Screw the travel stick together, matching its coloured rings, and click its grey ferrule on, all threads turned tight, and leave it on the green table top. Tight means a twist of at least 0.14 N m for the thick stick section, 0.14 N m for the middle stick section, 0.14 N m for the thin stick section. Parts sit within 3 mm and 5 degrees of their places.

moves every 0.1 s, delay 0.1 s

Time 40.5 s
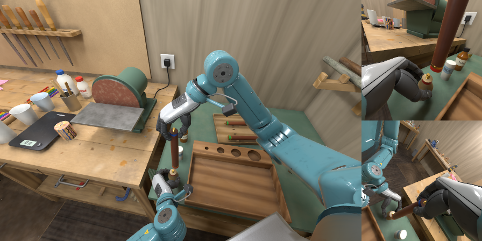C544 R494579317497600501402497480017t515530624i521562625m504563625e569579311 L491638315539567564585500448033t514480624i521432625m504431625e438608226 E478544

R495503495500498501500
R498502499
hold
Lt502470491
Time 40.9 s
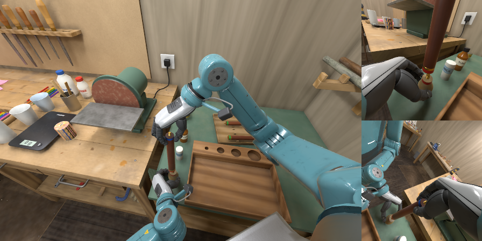C544 R492580315496600501403496478017t515530624i521562625m504563625e568580311 L491638315539567564585500448033t514480624i521432625m504431625e438608226 E478544

hold
hold
R501501499
R503503498501500500500
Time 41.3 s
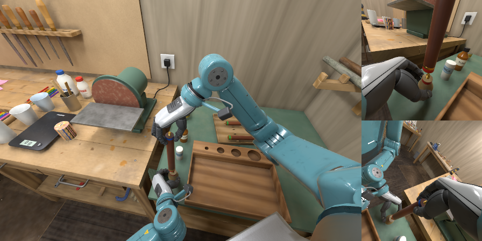C544 R493580315496600501403496478017t515530624i521562625m504563625e568580310 L491638315539567564585500448033t515480624i521432625m504431625e438608226 E478544

R504504498502500501500
R504505498502500501500
R503504498
R501503499
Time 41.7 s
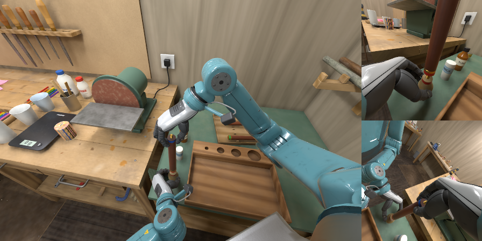C544 R494582315495600504403496478017t515530624i521562625m504563625e571581309 L491638315539567564585500448033t515480624i521432625m504431625e438608226 E478544

Rt501519494m500492496
hold
hold
hold
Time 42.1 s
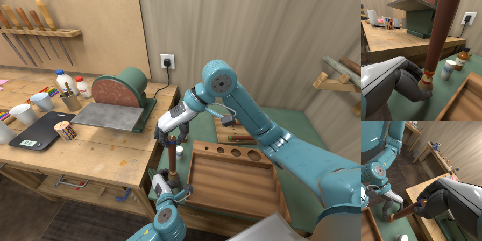C544 R494582314495600503403496478017t515530624i521561625m504563625e571581309 L491638315539567564585500448033t515480624i521432625m504431625e438608226 E478544

hold
R501501500
hold
R500503500
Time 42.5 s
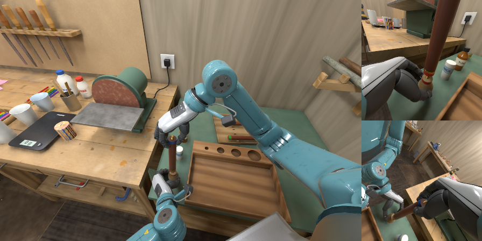C544 R494582314495600503403496478017t515530624i521561625m504563625e571582308 L491638315539567564585500448033t515480624i521432625m504431625e438608226 E478544

R500504500
R500505500
R500506501
R500506501
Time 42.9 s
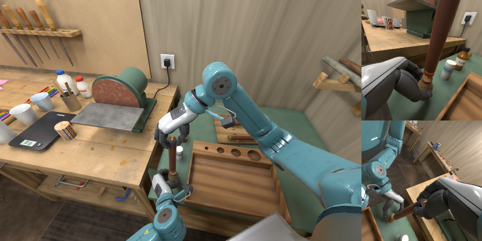C544 R494583314495600504403496478016t514530624i521561625m504563624e572582308 L491638315539567564585500448033t515480624i521432626m504431625e437608227 E478544

R500507501
hold
hold
R501506500t502519494i499488496m501493498
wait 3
R500505501
R500503501
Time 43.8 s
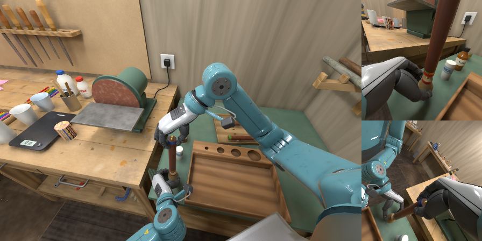C544 R494584315494600504403495478016t514530624i521561625m504563624e572582308 L491638315539567564585500448033t515480624i521432626m504431625e438608227 E478544

R501500500
R501497500500500500500
R500496500 L500502500
R500496500
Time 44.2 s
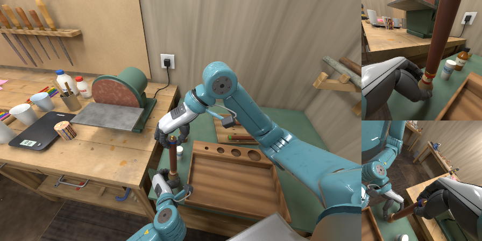C544 R494583314495600504403496478017t514530624i521561625m504563625e572582308 L491638315539567564585500448033t515480624i521432626m504431625e437608226 E478544

hold
R500499501
hold
hold
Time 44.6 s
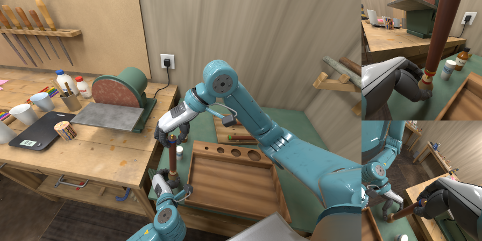C544 R494582314495600504403496478017t514530624i521561625m504563625e572581309 L491638315539567564585500448033t515480624i521432626m504431625e437608226 E478544

hold
R500501499
R500502499
R499503499
R499504499
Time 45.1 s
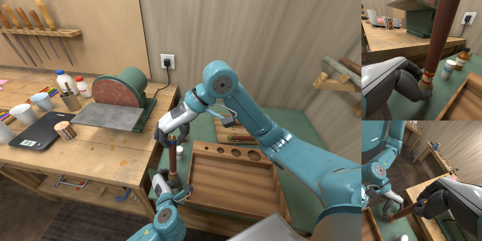C544 R494583314495600504403496478017t514530624i521561625m504563625e572582308 L491638315539567564585500448033t515480624i521432626m504431625e437608226 E478544

R499505500
R500505500
R500504500
R500503500
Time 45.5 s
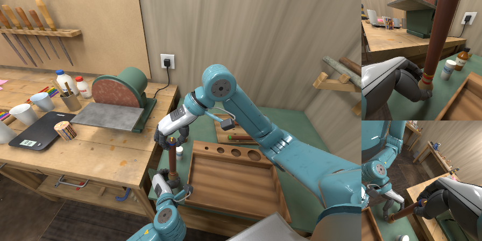C544 R494585314495600504403496478017t514530624i521561625m504563625e572583307 L491638315539567564585500448033t515480624i521432626m504431625e437608226 E478544

hold
hold
hold
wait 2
R500501500500505500500
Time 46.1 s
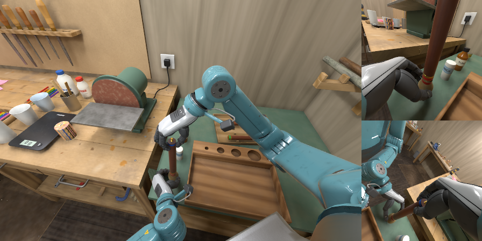C544 R494585314495600504403496478017t514530624i521561625m504563625e572583307 L491638315539567564585500448033t515480624i521432626m504431625e438608226 E478544

R500501501500511500500
R499500501499521500500e501507494
R499501501499532500500t504519494
R498501501498542500500
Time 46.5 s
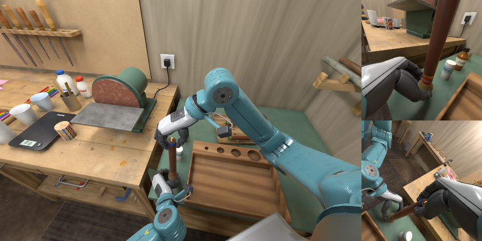C544 R494585314496600504400496508016t514530624i521561625m504563625e573585305 L491638315539567564585500448033t515480624i521432626m504431625e438608226 E478544

R498501502498549500500e492499503
R497501502498553501500e491485516
R498501502499553501500e485474524
R499500502499545500500e480470525
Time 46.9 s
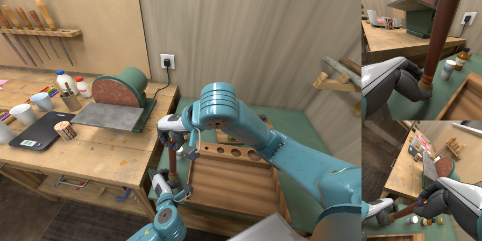C544 R493585315498600504432496573016t515530624i521561625m504563625e568580310 L491638315539567564585500448033t515480624i521432626m504431625e437608226 E478544

R498500501499536500500e484452531
R498501501499532500500e488430535
R500501503499534500500e482417531
R500501502498538500500e471419520
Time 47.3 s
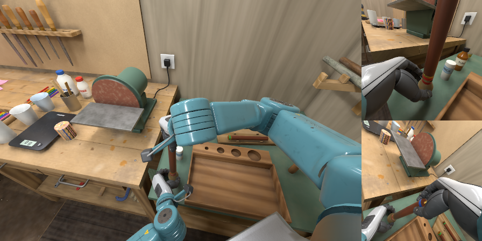C544 R492585315500600504470496595016t515530624i521561625m504563625e563563321 L491638315539567564585500448033t515480624i521432626m504431625e437608226 E478544

R500501502498539500500e465431508
R501500503499536500500e468450500
R501500502500530500500e473469497
R500500501500518500500e485483498
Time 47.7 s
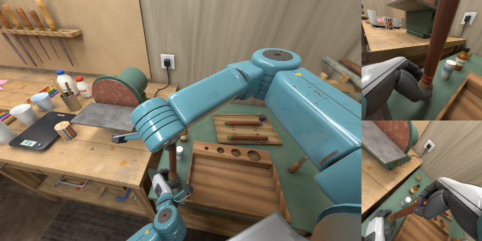C544 R493585316502600502528497596016t515530624i521561625m504563625e548531325 L491638315539567564585500448033t515480624i521432626m504431625e438608226 E478544

hold
hold
hold
hold
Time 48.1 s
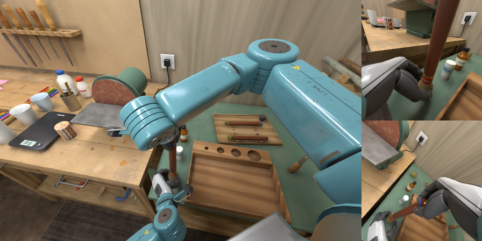C544 R493585316502600502533498594016t515530624i521561625m504563625e547529325 L491638315539567564585500448033t515480624i521432626m504431625e438608226 E478544

hold
R500501500500499500500t501511497i500493498m500496498
R500501500500497500500t500501500i500499500m500499500e502494500
R500501500500495500500t500499500i500501500m500501500e502490499
R500501500500491500500t500499500i499502500m500502500e506485499
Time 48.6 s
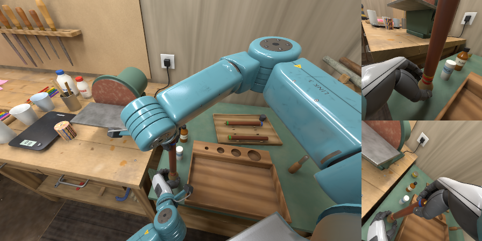C544 R492585316501600502529498596019t515528625i521562626m504564625e547527325 L491638315539567564585500448033t515480624i521432626m504431625e438608226 E478544

R500501500500482500500t500499500i500502500m500502500e513485499
R500501500499473500500t500498500i500503500m500503500
R500502500499461500500t500492500i500509500m500508500e538496500
R500503500499451501500m500506500
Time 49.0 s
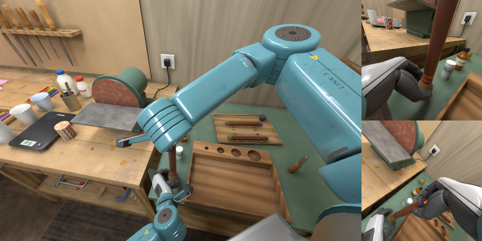C544 R492586316501600502499498600024t515527625i521565626m504567625e552523325 L491638315539567564585500448033t515480624i521432626m504431625e438608226 E478544

R500503499499446501500t500496500e561501493
R501503499499445500500
R500501500499446500500 L500503500
R500501500499449500500
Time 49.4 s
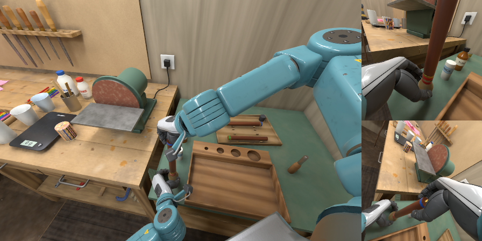C544 R492588316501600501422500563036t515521625i521572626m504572625e580525321 L491639315539567564585500448033t515480624i521432626m504431625e437608227 E478544

R500500501499454501500e525496490
R500500501500459501500
R500499501500461501500
R500500501500462500500
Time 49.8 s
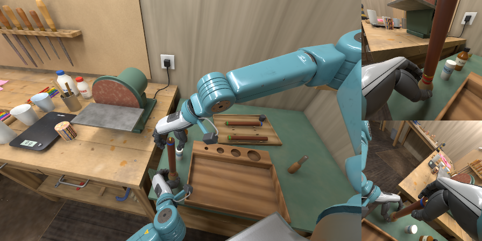C544 R492588315500600500400500505036t515521625i521572626m504572625e587523318 L491639315539567564585500448033t515480624i521432626m504431625e437608226 E478544

R500500501500462500500e493520506
R500500500500461500500
R501500500500455500500
R500499500501448500500
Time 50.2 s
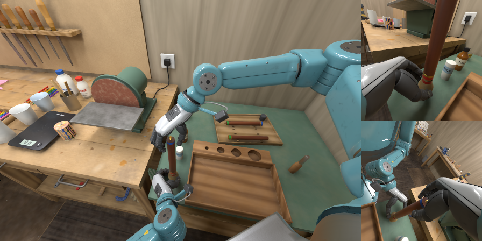C544 R493586315500600501414500449036t515521625i521572626m504572625e582530321 L491638315539567564585500448033t516480624i521432626m504431625e437608226 E478544

R500500499500445500500
R500501499500444500500
R501501500500444500500e452503507
R501501501501445499500
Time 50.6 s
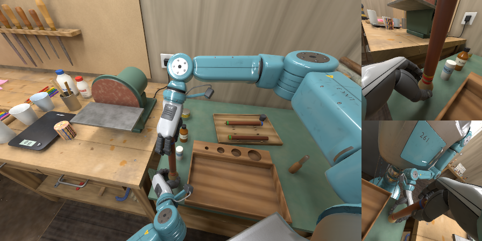C544 R493587315499600500468500405036t515521625i521572626m504572625e569535325 L491638315539567564585500448033t516480624i521432626m504431625e438608226 E478544

R500500501502445499500
R500501501501445499500e455494498
R500500501501445499500e459477495
R500500502502447500500e464465492
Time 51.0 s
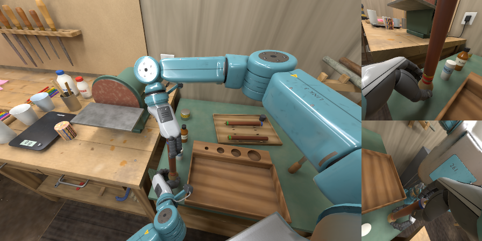C544 R493587315499600500555500417036t515521625i521572626m504572625e545531325 L491638315539567564585500448033t516480624i521432626m504431625e438608226 E478544

R500500502501456500500e474473492
R501500501501468499500
R500501501501483500500
R500500501500494500500 Lt500471491m500511496
